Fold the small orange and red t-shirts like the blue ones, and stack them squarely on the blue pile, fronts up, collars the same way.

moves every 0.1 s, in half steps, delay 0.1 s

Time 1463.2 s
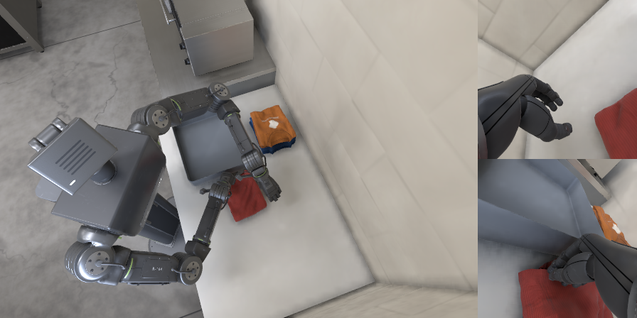C567 R471791344500600500519500598000t512537605i518544606m503542606r489540602l477543592e444736252 L519768324511599501443505582029t513481604i518439605m503440605r489439602l477438591e467713408

R502476509t502511496i499493497m501497498
R502480509t502512495i499492497
R501482506t502515494i499490496m500496498
Rt503516493i499489496m500495498
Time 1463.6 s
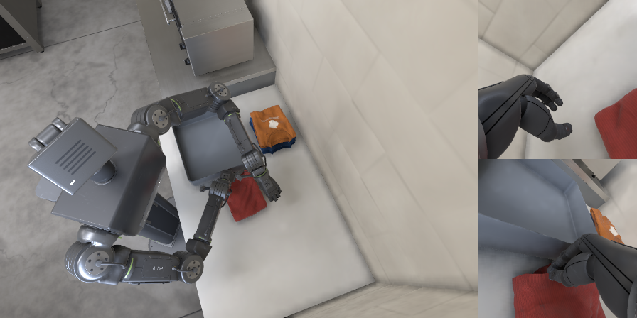C567 R472788346500600500519500598000t512538604i518543606m504542605r489542602l477544592e445735253 L519768324511599501443505582029t513481604i518439605m503440605r489439602l477438591e467713408

Rt502509497i499493498m500497499
Rt501500500i499498499m500499500
Rt501497500i499500500m500501500
Rt501499500
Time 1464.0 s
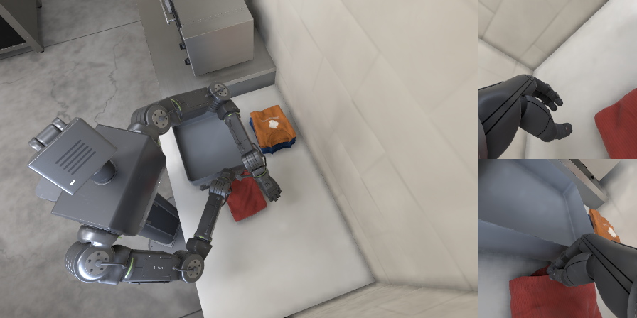C567 R472787346500600500519500598000t511538604i518542605m503542606r489542602l477544592e446735253 L519768324511599501443505582029t513481604i518439605m503440605r489439602l477438591e467713408

Rt501502499m500500499
Rt501504499i500498500m500499500
hold
Rt501504498
Rm500498499
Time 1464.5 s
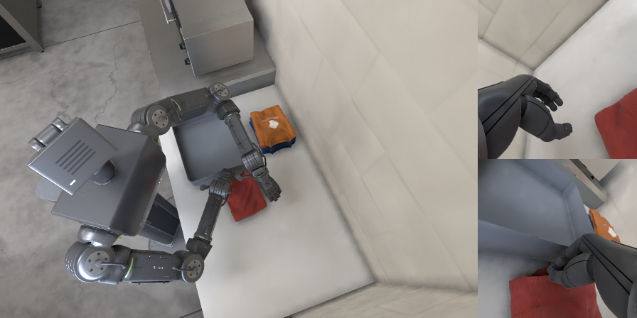C567 R472787346500600500519500598000t511537604i518543606m503542606r489542602l477544592e446735253 L519768324511599501443505582029t513481604i518439605m503440605r489439602l477438591e467713408

hold
Rr500501500
R493498494500506498500t500498500i500502500m500503500r500505500l499504500
R490498491500514498500t500488501i501511501m500511501r500511500l499511501
R483498486502526499500t500482501i501516501m500514501r500513500l500514500
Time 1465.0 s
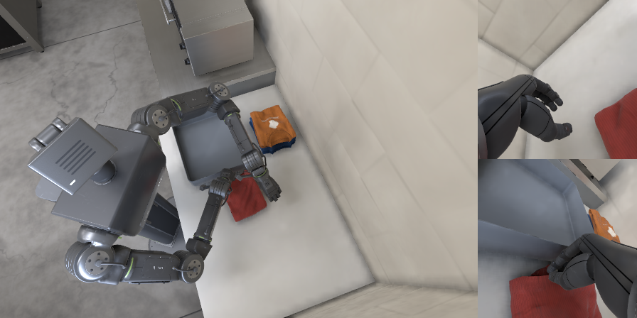C567 R472786346500600500520500598000t511536603i518544606m503543605r489545602l476546592e445735253 L519768324511599501443505582029t513481604i518439605m503440605r489439602l477438591e467713408

R480500483502534499500i500515500m501514500r501509500
R476500480504540499500t501491500r500509500l501507499
R476502480502542499500i499503499l500505500
R476502480503544497500r500504500l500503500
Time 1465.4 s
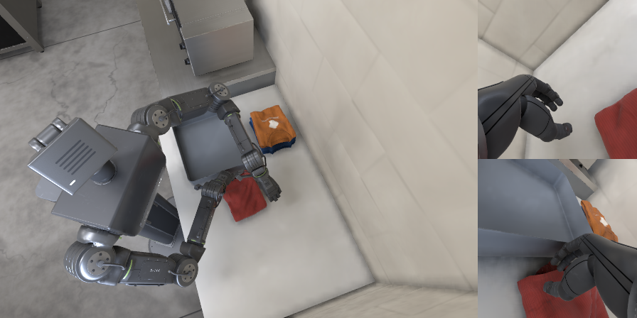C567 R468787343501600502540498592028t512519604i519560606m504559605r489559602l477560592e437740250 L519768324511599501443505582029t513481604i518439605m503440605r489439602l477438591e467713408

R478502482503544497500
R480502483503544497500
R481502485502544499500
R481504485502542499500t500501500
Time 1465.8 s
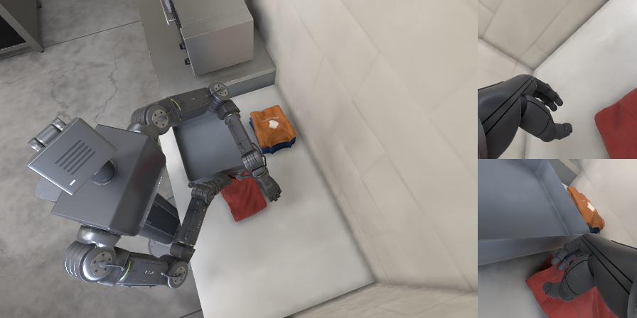C567 R466787341502600502558497582029t512518604i518560605m504559605r490560602l477562592e430744249 L519768324511599501443505582029t513481604i518439605m503440605r489439602l477438591e467713408

R482504487502542499500e446520509
R484508488503542497500e448518512
R486512488503542497500
R488522491502536499500
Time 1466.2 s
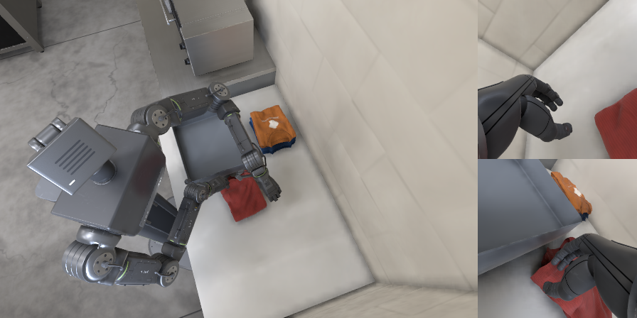C567 R464788339503600503575495566028t512519604i518560605m504559605r490560602l477562592e421748251 L519768324511599501443505582029t513481604i518439605m503440605r489439602l477438591e467713408

R487530493500528498500
R491540494500522500500
R493542494500518500500
R495538497500514500500
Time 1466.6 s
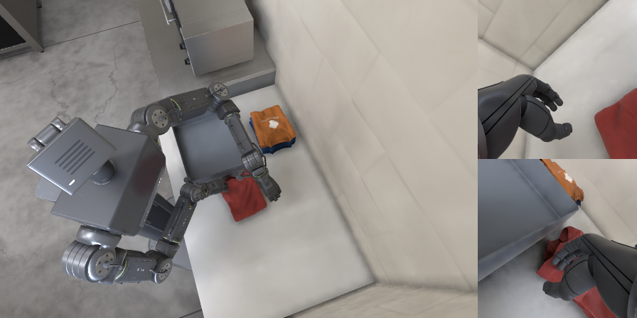C567 R462794338504600503585495553028t512519604i518560605m504559605r490560602l477562592e413750254 L519768324511599501443505582029t513481604i518439605m503440605r489439602l477438591e467713408

R495528497500510500500
R496518499
hold
hold
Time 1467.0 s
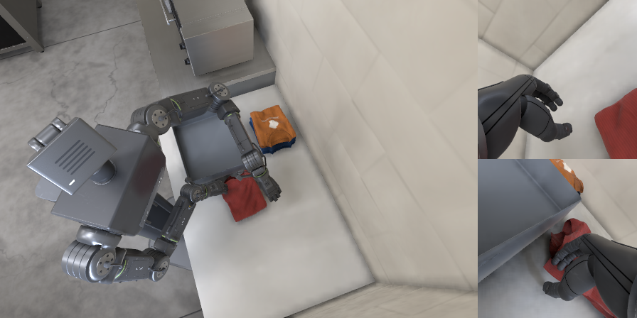C567 R462797338504600503587495549028t512519604i518560605m504559605r490560602l477562592e411750255 L519768324511599501443505582029t513481604i518439605m503440605r489439602l477438591e467713408

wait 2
Rt500502500i499497500m500497500r500497500l500498500
Rt500504500i499495500m500495500r500495500l500495500
Rt500504500i500495500m500495500r500495500
Rt500504500i500494500m500495500r500495500l500495500
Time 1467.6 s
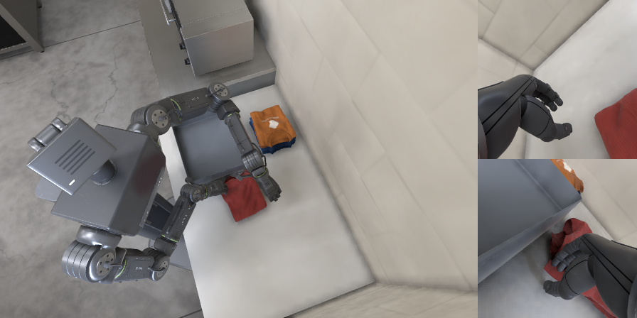C567 R462798338504600503587495549020t513522604i517556605m504555605r490556602l477558592e411750255 L519768324511599501443505582029t513481604i518439605m503440605r489439602l477438591e467713408

Rt500504500i500494500m500495500r500495500l500494500
Ri500494500m500495500r500495500l500494500
R497500497t500503500i500494500m500494500r500495500l500494500
Rt500504501i500494500m500494500r500495500l500494500
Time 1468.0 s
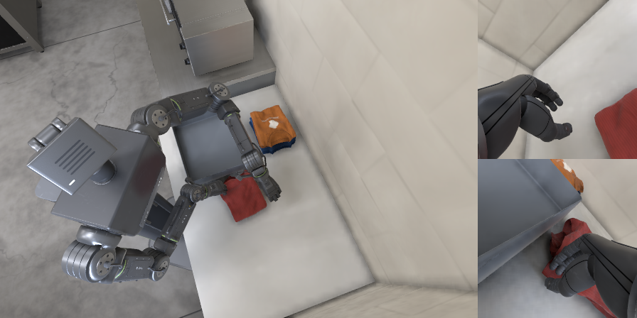C567 R462798338504600503587495549010t513526604i518549606m504549606r490550602l477551592e411750255 L519768324511599501443505582029t513481604i518439605m503440605r489439602l477438591e467713408

Rt500504500i500494499m500494499r500495500l500494500
Rt500505500i500493499m500494500r500494500l500494500
Rt500506500i500494499m500495500r500494500l500494500
Ri500495499m500495500r500494500l501495500
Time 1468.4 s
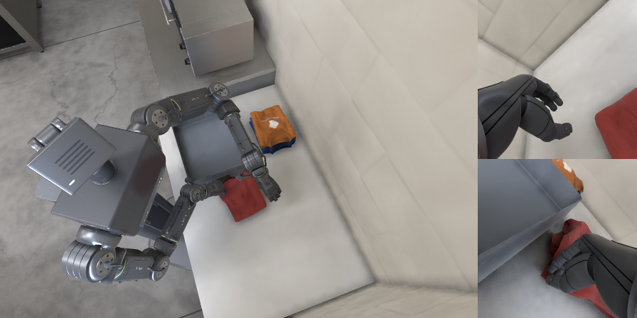C567 R462798338504600503587495549000t513531605i518543606m504543606r490544603l476544592e411750255 L519768324511599501443505582029t513481604i518439605m503440605r489439602l477438591e467713408

Rt500506500i500496499m500496500r500495500
Rt500507499
Rt500509499
Rt501512496i499494498m500497498
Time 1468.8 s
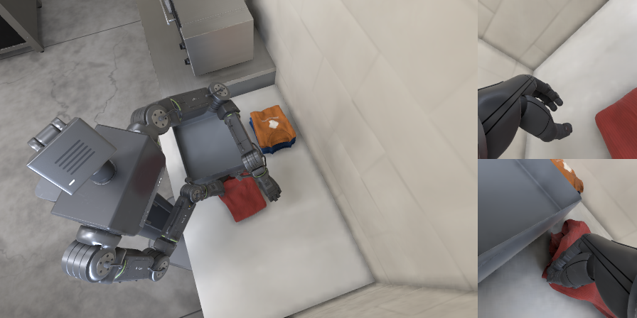C567 R462798338504600503587495549000t512534606i518541605m504539606r490539603l477540592e411750255 L519768324511599501443505582029t513481604i518439605m503440605r489439602l477438591e467713408

Rt503520492i498490496m500495497
Rt504527488i497485493m501493496
Rm501493496
hold
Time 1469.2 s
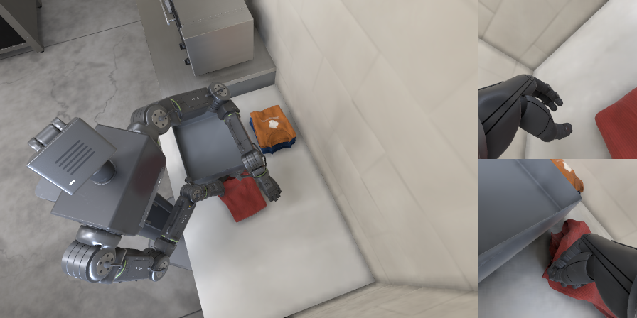C567 R462798338504600503587495549000t513538605i519541605m506538605r490538603l477540592e411750255 L519768324511599501443505582029t513481604i518439605m503440605r489439602l477438591e467713408

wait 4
R500496502500500498500
R500490502
R501484504501500496500
R501478506
R500476508503500497500
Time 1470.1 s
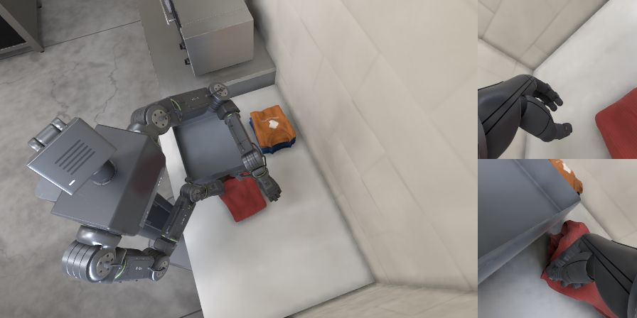C567 R462797338505600503587494549000t513539605i520540605m506538605r490538603l477540592e411750255 L519768324511599501443505582029t513481604i518439605m503440605r489439602l477438591e467713408

R500474508503500497500
R500478508
R499482506t499499500i498501500m497503500r500503500l499501500
R499488504500500498500r500504500l500504500
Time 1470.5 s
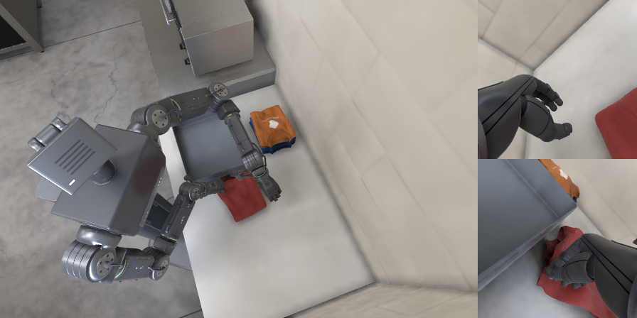C567 R462793340507600504587492549000t513539605i520540605m506538605r490538603l477540592e411750256 L519768324511599501443505582029t513481604i518439605m503440605r489439602l477438591e467713408

Rm498503500
Rt501506497i499495498m500500499
Rt501504498i499496499
Rt501502499m500501500
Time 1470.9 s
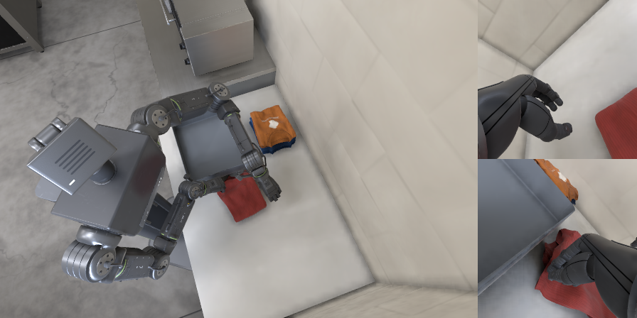C567 R463792340507600504587492549000t512538605i518544606m503540605r490542603l477544592e411750256 L519768324511599501443505582029t513481604i518439605m503440605r489439602l477438591e467713408

Rt500502499
Rt500502499i500497499
Rt500502499
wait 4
Rt500502499
Ri500499500
hold
Rt500503499
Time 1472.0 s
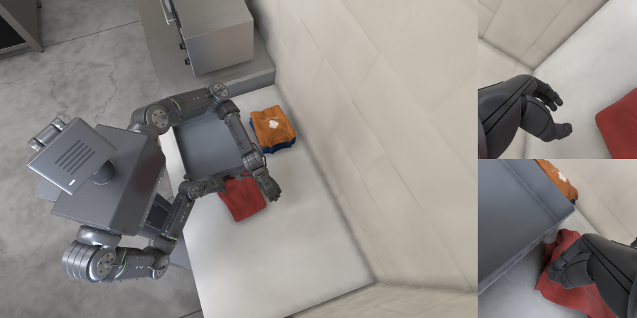C567 R463792340507600504587492549000t512537604i519543606m503541604r490542603l477544592e411750256 L519768324511599501443505582029t513481604i518439605m503440605r489439602l477438591e467713408

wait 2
R497496495500494500500t500496500i501503501m499506502r500505500l498505500
R497494495500486502500t499485501i500513501m499512501r500511500l499510501e523496483
R498488493498474501500t499478500i500519500m499522502r500519500l499518500
R500486492497464503500t500481500m500517500
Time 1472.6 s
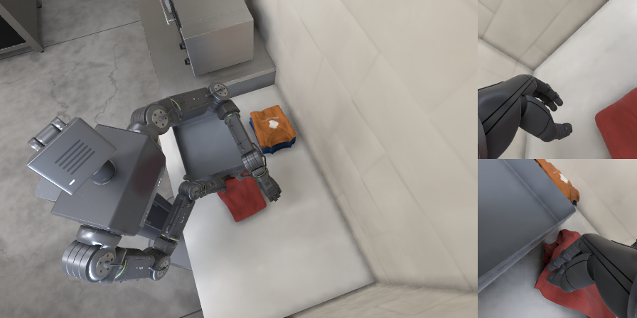C567 R462791340507600504584492554016t511525604i519554608m502553606r489553603l476554593e414750254 L519768324511599501443505582029t513481604i518439605m503440605r489439602l477438591e467713408

R500484490495456503500i499513499r500510499l501510499
R498486489495452505500t501496500i499505499r500505499l501505499
R498488491495452505500i499501499
R498488493495452505500r500501500
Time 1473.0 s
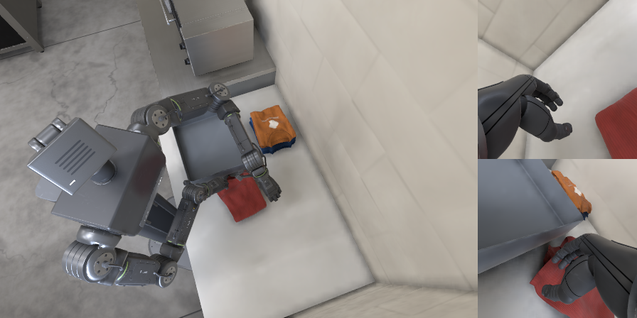C567 R462789339504600503571495570037t512514604i518564606m503563606r489563602l477564592e420748250 L519768324511599501443505582029t513481604i518439605m503440605r489439602l477438591e467713408

R498490493495454505500t500501500
R498492493495454505500
R499496496497454505500m501500500
R499498498497454503500
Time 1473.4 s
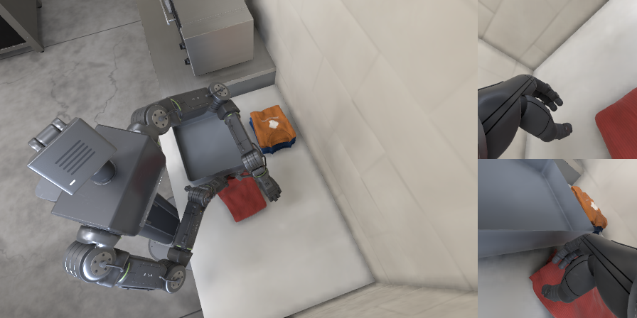C567 R462788338501600500549499587036t512515604i518564606m503563606r489564602l477565592e431743245 L519768324511599501443505582029t513481604i518439605m503440605r489439602l477438591e467713408

R499500498497452503500
R499500498498452501500
R496502499498452501500
R496504499498452500500e554462499
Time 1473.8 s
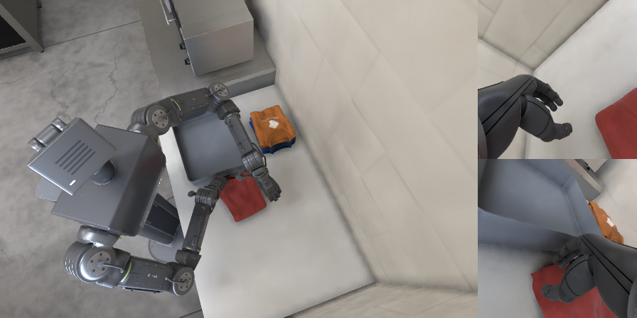C567 R462788338500600499525501597036t512515604i518564606m504563606r489564602l477565592e439738244 L519768324511599501443505582029t513481604i518439605m503440605r489439602l477438591e467713408

R496506499498454500500
R499508498498454500500
R499510498498454501500
R498512500500454502500
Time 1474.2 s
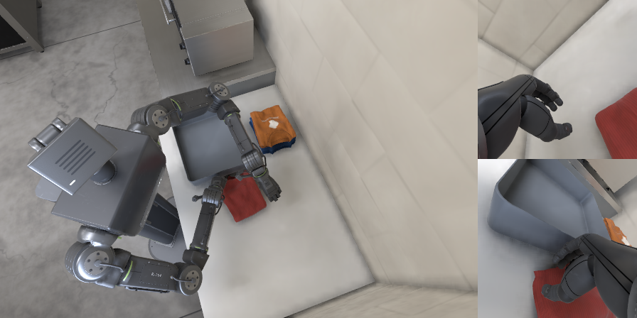C567 R462789338501600498503502600036t512515604i518564606m504563606r489564602l477565592e445734244 L519768324511599501443505582029t513481604i518439605m503440605r489439602l477438591e467713408

R496516499500456502500
R496520501500462500500
R496528501500472500500
R498536500498482500500
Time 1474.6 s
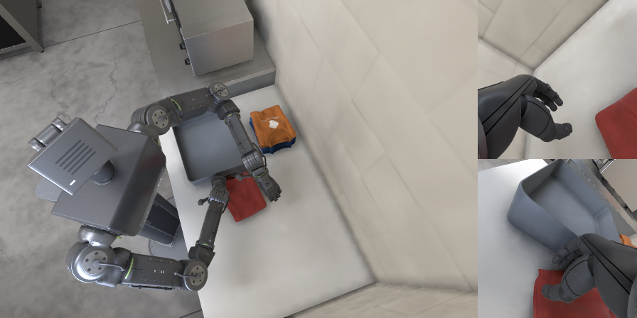C567 R462792338501600498480502598036t512515604i518564606m504563606r489564602l477565592e450730247 L519768324511599501443505582029t513481604i518439605m503440605r489439602l477438591e467713408

R498536500
R498530500
R498518500500498500500
hold
